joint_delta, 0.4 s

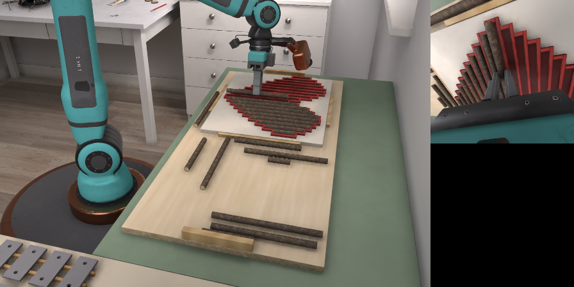R joints -7 -4 120 -11 69 32, 560 21 60, -7 -19 -98, 34 92 -20, 12. Camera 372 -1155 603, 4 85 -52, 100 -6 -2

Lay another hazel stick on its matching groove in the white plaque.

R499505505498491502488
